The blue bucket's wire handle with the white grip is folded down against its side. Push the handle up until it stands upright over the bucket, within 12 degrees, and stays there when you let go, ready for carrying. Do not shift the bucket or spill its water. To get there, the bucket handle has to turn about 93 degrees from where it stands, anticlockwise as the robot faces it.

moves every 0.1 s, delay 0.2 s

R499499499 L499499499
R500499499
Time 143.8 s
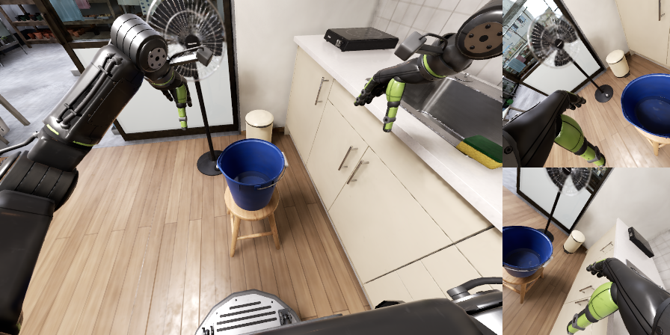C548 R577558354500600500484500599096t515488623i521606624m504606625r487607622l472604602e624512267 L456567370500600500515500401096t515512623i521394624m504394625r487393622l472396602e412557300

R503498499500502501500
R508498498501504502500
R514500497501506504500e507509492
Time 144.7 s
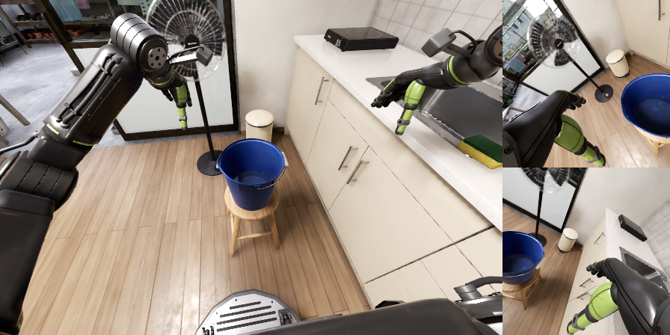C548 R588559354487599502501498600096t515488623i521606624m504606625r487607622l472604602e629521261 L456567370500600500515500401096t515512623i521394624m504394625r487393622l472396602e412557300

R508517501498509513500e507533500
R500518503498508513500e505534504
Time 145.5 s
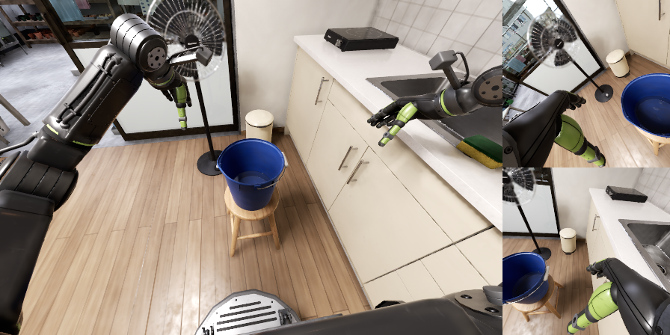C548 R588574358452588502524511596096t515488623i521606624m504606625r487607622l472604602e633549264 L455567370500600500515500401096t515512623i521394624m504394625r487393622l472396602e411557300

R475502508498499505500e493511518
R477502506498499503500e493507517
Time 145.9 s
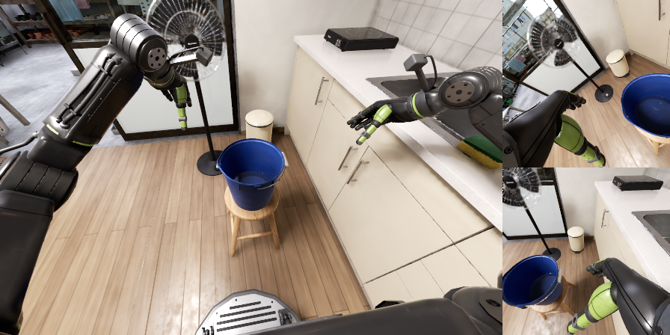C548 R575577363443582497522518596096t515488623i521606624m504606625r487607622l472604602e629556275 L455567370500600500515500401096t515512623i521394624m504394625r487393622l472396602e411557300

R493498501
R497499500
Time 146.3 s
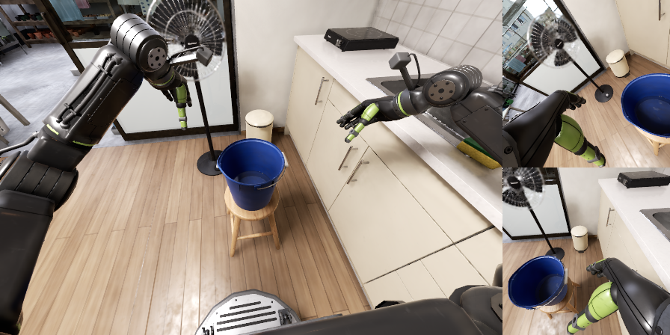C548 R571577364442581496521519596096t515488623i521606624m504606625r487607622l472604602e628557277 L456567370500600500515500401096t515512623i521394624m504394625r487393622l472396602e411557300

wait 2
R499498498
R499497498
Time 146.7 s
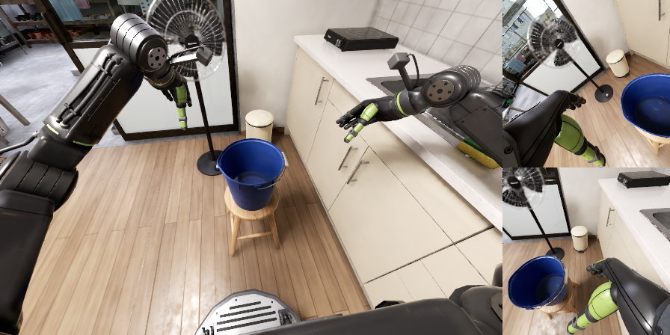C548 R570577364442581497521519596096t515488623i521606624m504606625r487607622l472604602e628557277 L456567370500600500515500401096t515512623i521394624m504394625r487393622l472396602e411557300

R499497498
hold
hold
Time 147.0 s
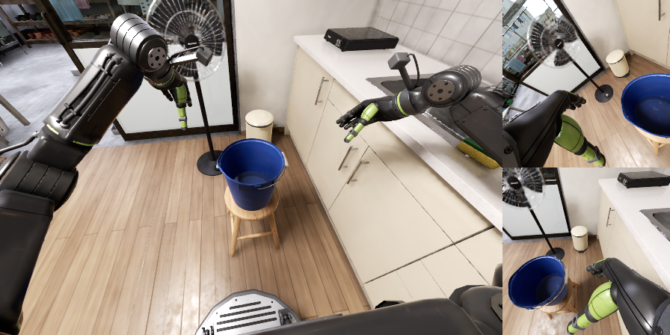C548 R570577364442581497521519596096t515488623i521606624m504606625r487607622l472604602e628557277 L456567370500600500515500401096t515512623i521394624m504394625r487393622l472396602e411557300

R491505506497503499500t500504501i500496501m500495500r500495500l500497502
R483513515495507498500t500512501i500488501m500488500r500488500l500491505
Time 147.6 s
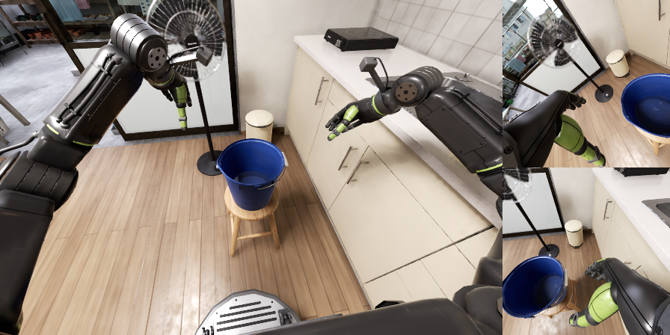C548 R561586374444583496533527590081t515498625i521593626m504596625r488595622l472596607e618564292 L455567370500600500515500401096t515512623i521394624m504394625r487393622l472396602e411557300

R471533529493511496500t500500499m500495500r500497500l500498501
R472535528493510496500t500500499
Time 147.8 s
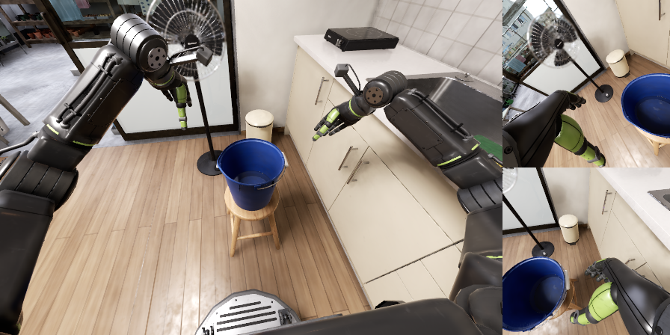C548 R556591379446584495539530587074t515505626i521592626m504596625r488593622l473594607e614566296 L456567370500600500515500401096t515512623i521394624m504394625r487393622l472396602e412557300

R474537526494510496500t501521499i500490500m500494500
R476540524494511496500t500501500i500501500m500499500e459506524
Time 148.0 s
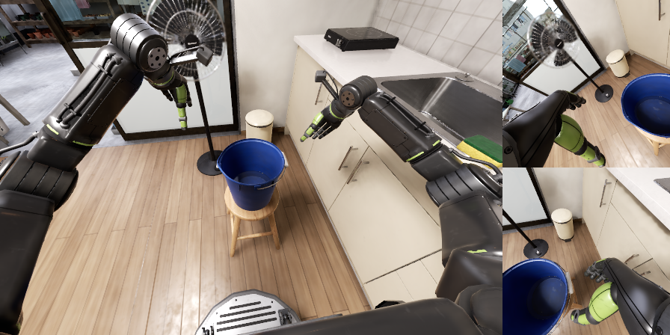C548 R550599386448585494546534582073t515503625i521591626m504592625r488591622l472593608e606569303 L456567370500600500515500401096t515512623i521394624m504394625r487393622l472396602e412557300

R481538518493511496500t500494500i500502500
R487535512493510496500m500502500
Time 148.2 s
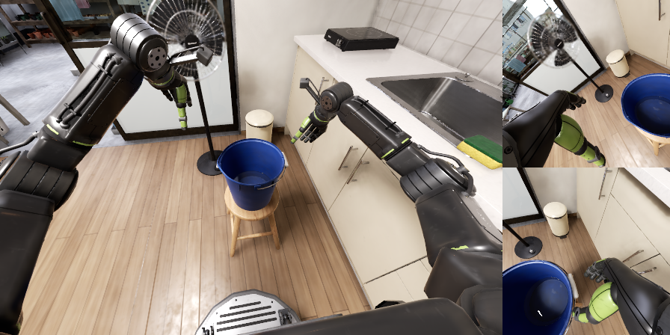C548 R544608392450586494553537576058t515514625i521586626m504590625r488591622l472593608e597571309 L456567370500600500515500401096t515512623i521394624m504394625r487393622l472396602e412557300

R493527507495508496500
R496519503497506497500
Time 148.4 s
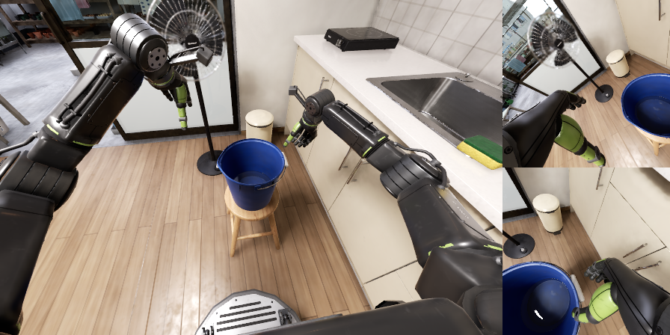C548 R541617396452587492560540569069t515506625i521590626m504591625r488591622l472593608e588572313 L456567370500600500515500401096t515512623i521394624m504394625r487393622l472396602e412557300

R499510500499504499500
R500504499
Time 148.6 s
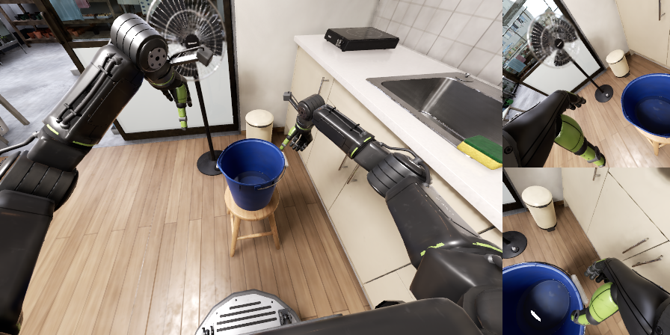C548 R539622397453588492565541564072t515504625i521590626m504591625r488591622l472593608e582573316 L456567370500600500515500401096t515512623i521394624m504394625r487393622l472396602e412557300

R500500499500501500500
hold
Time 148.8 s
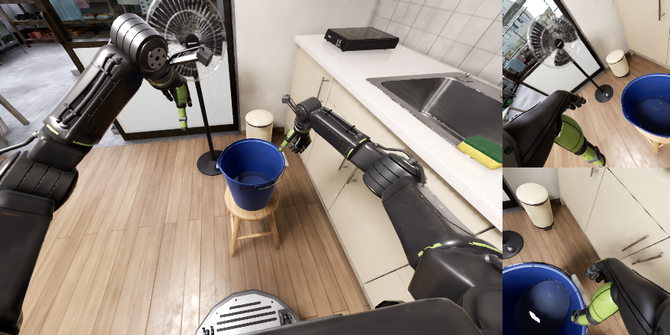C548 R539624397454588492567541562072t515504625i521590626m504591625r488591622l472593608e581574316 L456567370500600500515500401096t515512623i521394624m504394625r487393622l472396602e412557300

hold
R500506499500500501500
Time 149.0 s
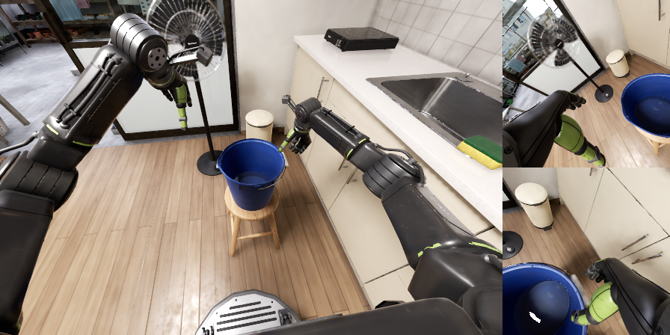C548 R539625397453588492567541562072t515504625i521590626m504591625r488591622l472593608e580574316 L456567370500600500515500401096t515512623i521394624m504394625r487393622l472396602e412557300

R499516498500500502500
R498525497500500503500
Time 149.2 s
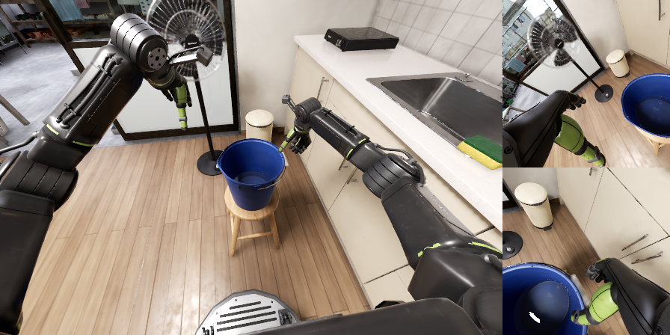C548 R539625397453588492567541562072t515504625i521590626m504591625r488591622l472593608e580574316 L456567370500600500515500401096t515512623i521394624m504394625r487393622l472396602e412557300

R497529498500500504500
R495526498499500503500
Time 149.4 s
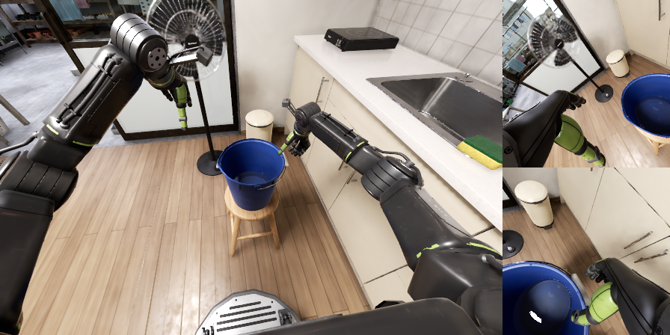C548 R539630397452587492566542562072t515504625i521590626m504591625r488591622l472593608e580576316 L456567370500600500515500401096t515512623i521394624m504394625r487393622l472396602e412557300

R493518498500500502500
R490508497
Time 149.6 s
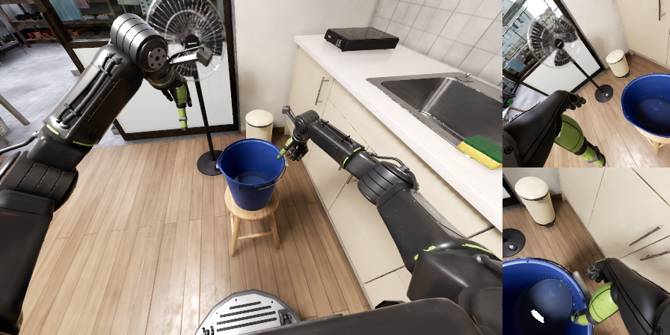C548 R538636397449586491565545561072t515504625i521590626m504591625r488591622l472593608e579579315 L456567370500600500515500401096t515512623i521394624m504394625r487393622l472396602e412557300

R491500497
R494492498500500500500
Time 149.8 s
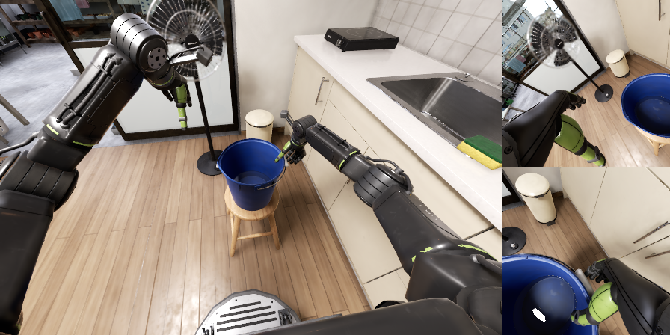C548 R536640396448585491564546561072t515504625i521590626m504591625r488591622l472593608e577581314 L456567370500600500515500401096t515512623i521394624m504394625r487393622l472396602e412557300

R498485499
R499477500
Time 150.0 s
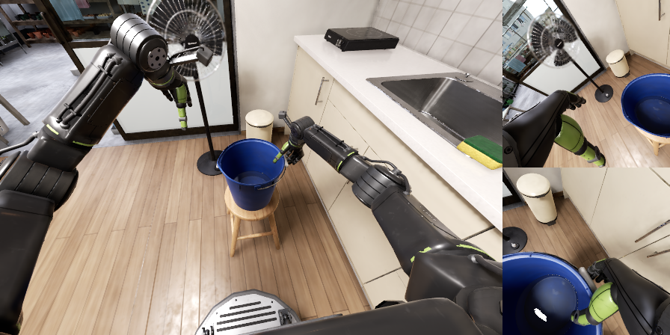C548 R534640396448585492564546561072t515504625i521590626m504591625r488591622l472593608e576581314 L456567370500600500515500401096t515512623i521394624m504394625r487393622l472396602e412557300

R498471499
R495466498e504486505
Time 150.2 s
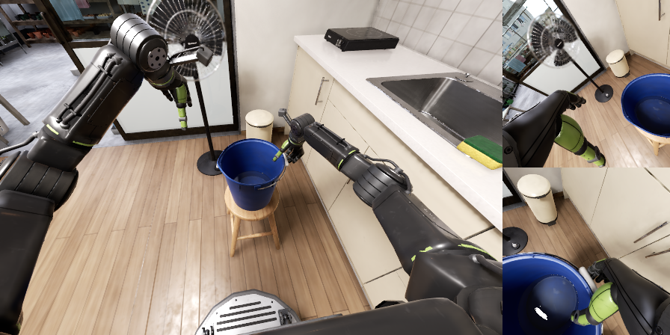C548 R534635396448585491564546561072t515504625i521591626m504591625r488591622l472593608e577580315 L456567370500600500515500401096t515512623i521394624m504394625r487393622l472396602e412557300

R490463497e501484507
R484462497500500499500i500499500
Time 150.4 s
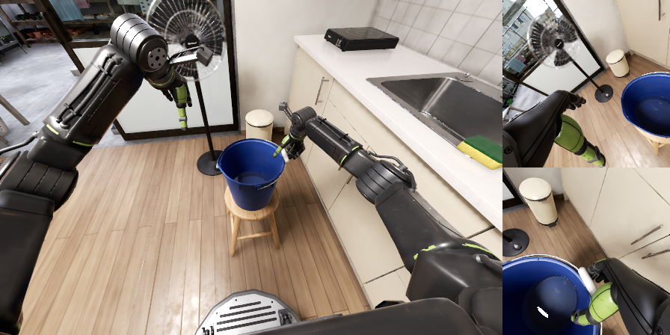C548 R533628396448585492564546561073t515504625i521591626m504591625r488591622l472593608e578577316 L456567370500600500515500401096t515512623i521394624m504394625r487393622l472396602e412557300

R478463496500500498500i500499499
R472465495501499496500
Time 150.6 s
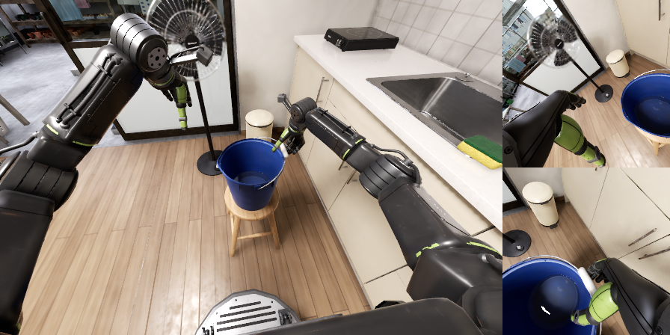C548 R531621396448585492565545561073t515504625i521591626m504591625r488591622l472593608e579575316 L456567370500600500515500401096t515512623i521394624m504394625r487393622l472396602e412557300

R468468494501499493500
R465472493501500492500i501499500
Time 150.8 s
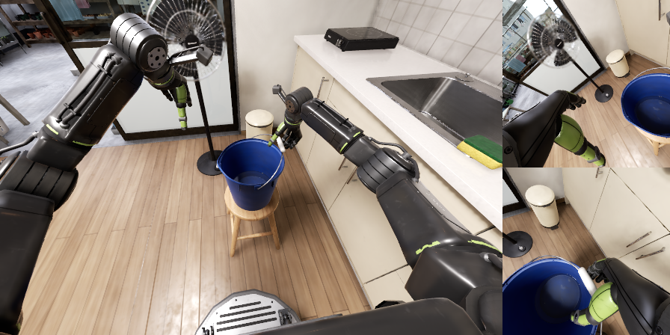C548 R526614395450586492566544561073t515503625i521591625m504591625r488591622l472593608e577572318 L456567370500600500515500401096t515512623i521394624m504394625r487393622l472396602e412557300

R463477493501500492500
R465483493501500492500
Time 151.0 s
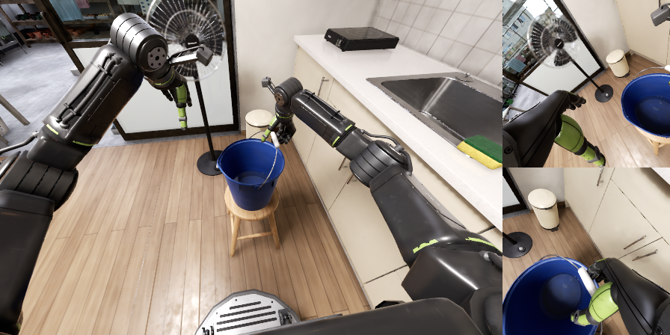C548 R519607394455589492568539562073t515503625i521591625m504591625r488591622l472593608e572569320 L456567370500600500515500401096t515512623i521394624m504394625r487393622l472396602e412557300

R468488493501500493500
R474492494501500494500
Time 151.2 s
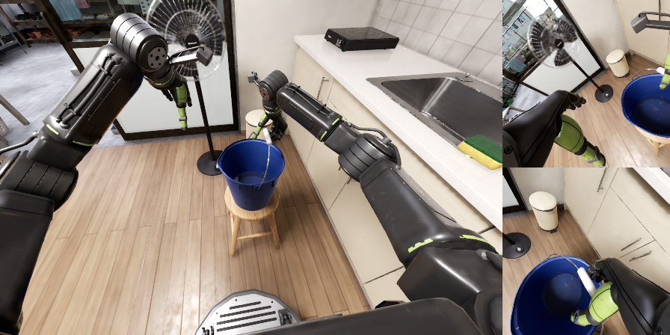C548 R510602392462592494571534562072t515503625i522591625m504591625r488591622l472593608e561564323 L456567370500600500515500401096t515512623i521394624m504394625r487393622l472396602e412557300

R480495496501500495500i499500501
R486496497501500497500e484492501
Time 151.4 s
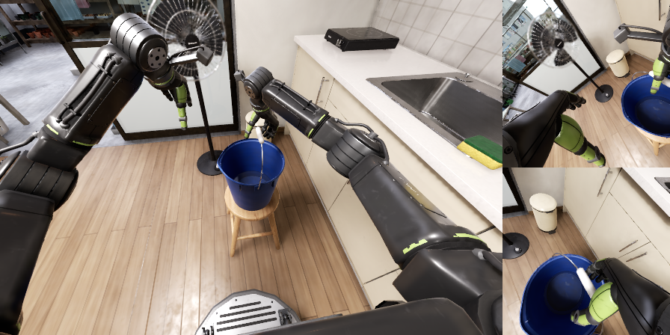C548 R505601391465594494572531562072t515503625i522591625m504591625r488591622l472593608e558563323 L456567370500600500515500401096t515512623i521394624m504394625r487393622l472396602e412557300

R492498497
R497498498
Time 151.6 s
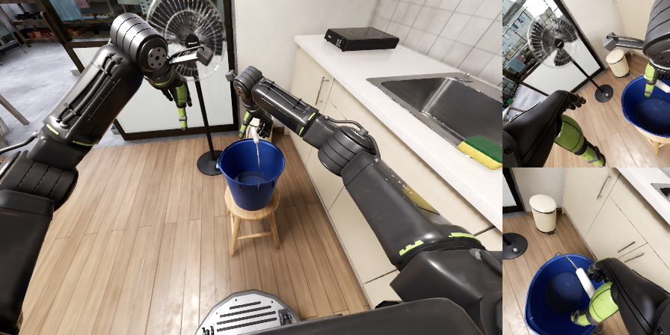C548 R501600391469595495573528563073t515503625i521591625m504591625r488591622l472593608e553562324 L456567370500600500515500401096t515512623i521394624m504394625r487393622l472396602e412557300

R499499499500500500500
hold
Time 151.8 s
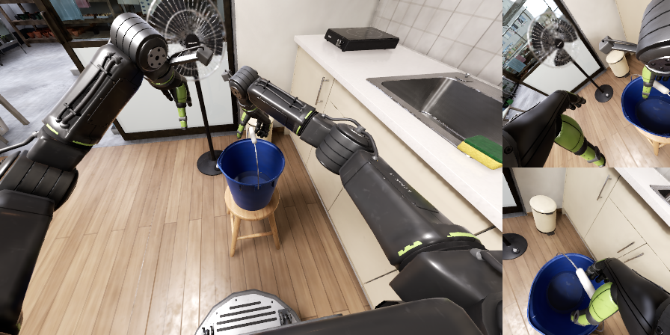C548 R500600390469595495573527563073t515503625i521591626m504591625r488591622l472593608e551560324 L456567370500600500515500401096t515512623i521394624m504394625r487393622l472396602e412557300

hold
hold
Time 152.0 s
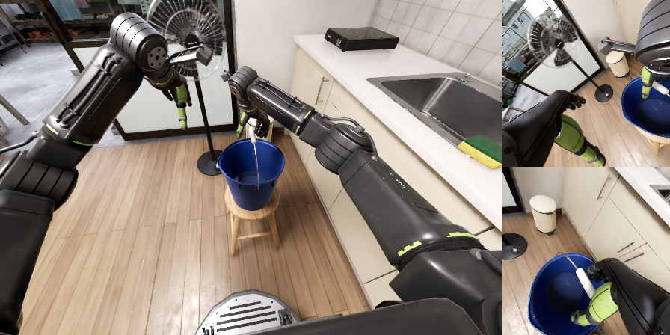C548 R499600390469595495573527563072t515503625i521591626m504591625r488591622l472593608e551560324 L456567370500600500515500401096t515512623i521394624m504394625r487393622l472396602e412557300

hold
R502500499
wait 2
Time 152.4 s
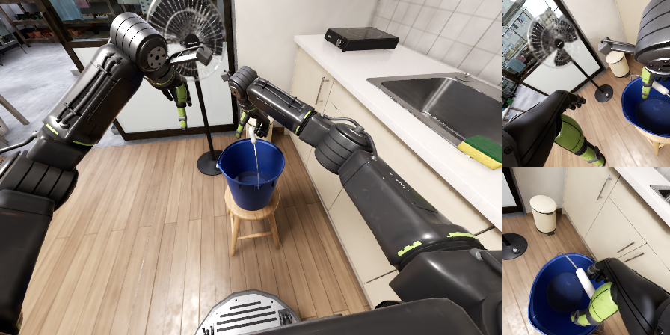C548 R499600390469595495573527563072t515503625i521591626m504591625r488591622l472593608e551560324 L456567370500600500515500401096t515512623i521394624m504394625r487393622l472396602e412557300

hold
R505496499t500487499i500512499m500513500r500513500l500509496
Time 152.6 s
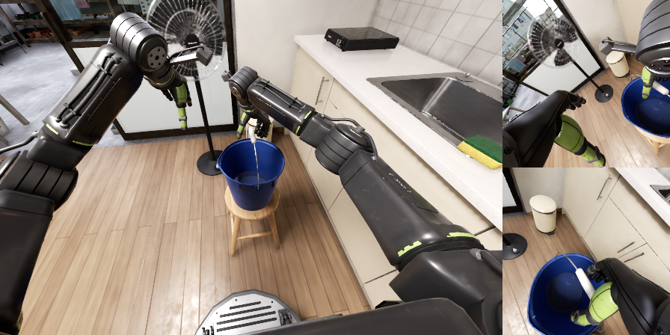C548 R500600391469595495573527563072t515503625i521591626m504591625r488591622l472593608e551560324 L456567370500600500515500401096t515512623i521394624m504394625r487393622l472396602e412557300

R509491500t500484498i500513499m500515500
R511483501l500509496
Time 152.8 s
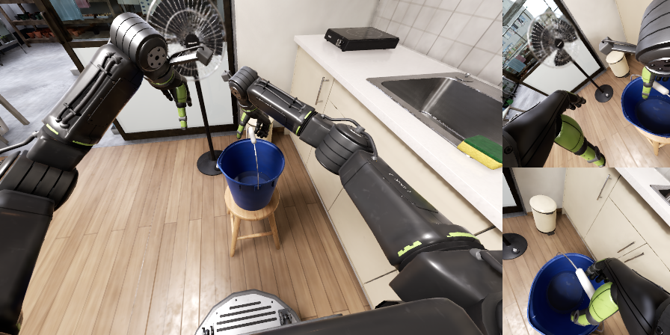C548 R500600390469595495573527563073t515503625i521591626m504591626r488592622l472593608e551560324 L456567370500600500515500401096t515512623i521394624m504394625r487393622l472396602e412557300

R511475501t500495499i500505499r500505500l500505497
R511467501r500503500
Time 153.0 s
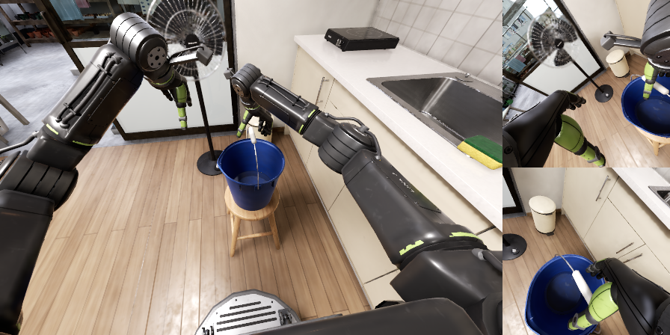C548 R503597391469595495573527563096t515489623i521603625m504605626r488604622l472601604e553559324 L456567370500600500515500401096t515512623i521394624m504394625r487393622l472396602e412557300

R510462500m500501500
R508465500
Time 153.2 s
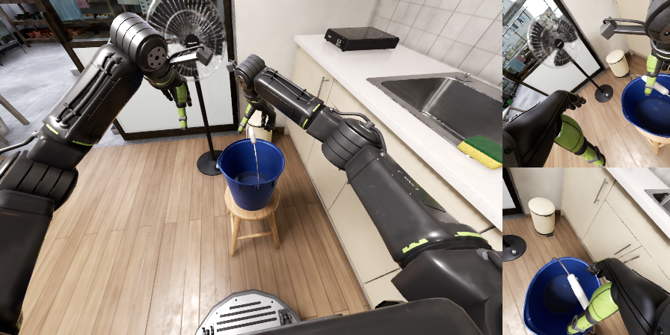C548 R504592391469595495573527563096t515488623i521605624m504606626r487606622l473602603e554558324 L456567370500600500515500401096t515512623i521394624m504394625r487393622l472396602e412557300

R506471500
R504480499
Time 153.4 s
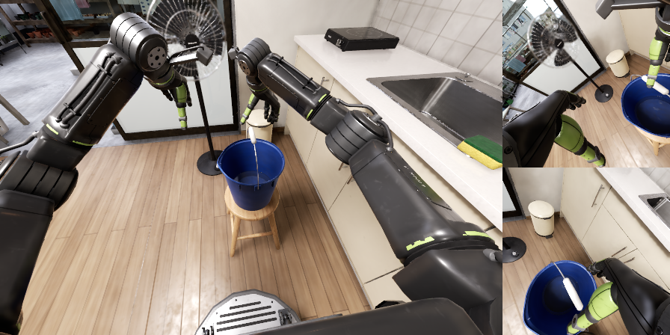C548 R507584392469595495573527563096t515488623i521606624m504606626r487607622l473602603e555553325 L456567370500600500515500401096t515512623i521394624m504394625r487393622l472396602e412557300

R503487499
hold
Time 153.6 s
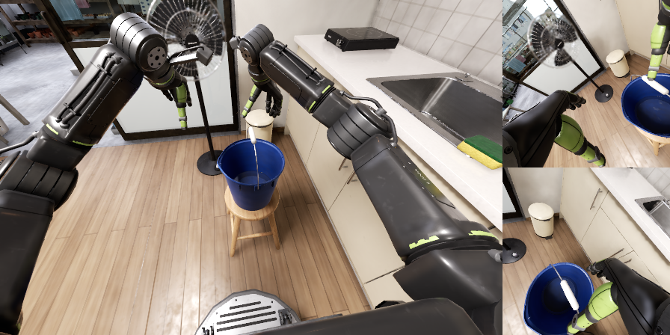C548 R508577392469595495573527563096t515488623i521606624m504606626r487607622l473602603e555549325 L456567370500600500515500401096t515512623i521394624m504394625r487393622l472396602e412557300

hold
R500499499
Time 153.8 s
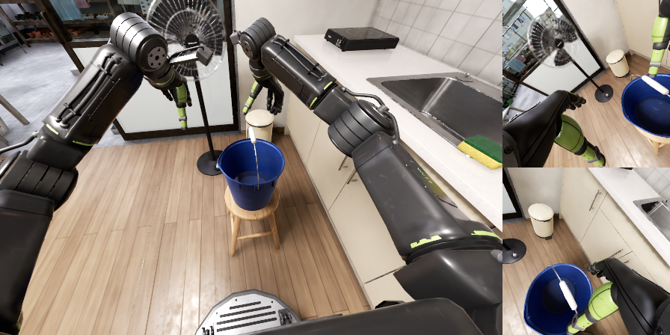C548 R508576392469595495573527563096t515488623i521606624m504606626r487607622l473602603e555549325 L456567370500600500515500401096t515512623i521394624m504394625r487393622l472396602e412557300

hold
hold
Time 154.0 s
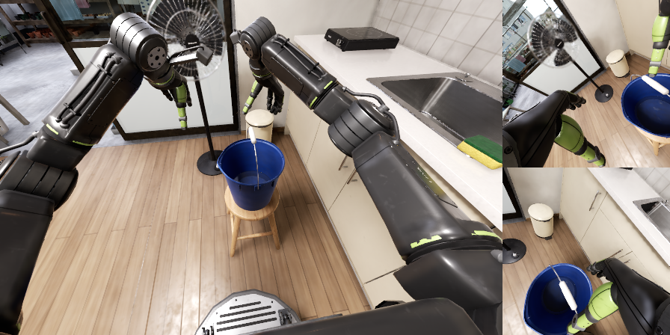C548 R508576392469595495573527563096t515488623i521606624m504606626r487607622l473602603e555548325 L456567370500600500515500401096t515512623i521394624m504394625r487393622l472396602e412557300

hold
hold
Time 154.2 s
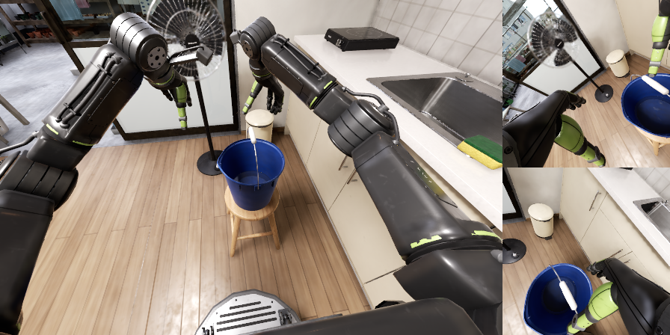C548 R508576392469595495573527563096t515488623i521606624m504606626r487607622l473602603e555548325 L456567370500600500515500401096t515512623i521394624m504394625r487393622l472396602e412557300

hold
hold
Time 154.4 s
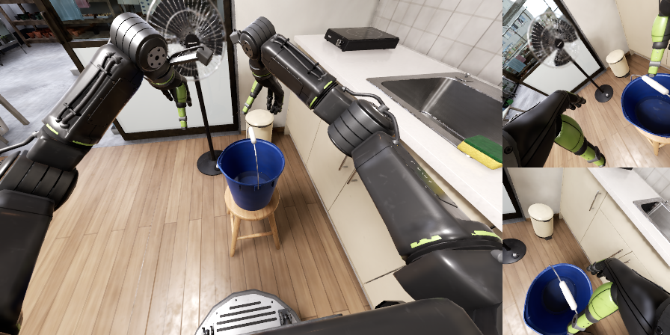C548 R508576392469595495573527563096t515488623i521606624m504606626r487607622l473602603e555548325 L456567370500600500515500401096t515512623i521394624m504394625r487393622l472396602e412557300

hold
hold
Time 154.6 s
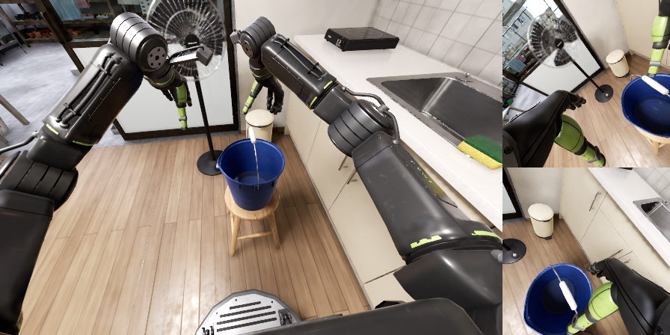C548 R508576392469595495573527563096t515488623i521606624m504606626r487607622l473602603e555548325 L456567370500600500515500401096t515512623i521394624m504394625r487393622l472396602e412557300

done
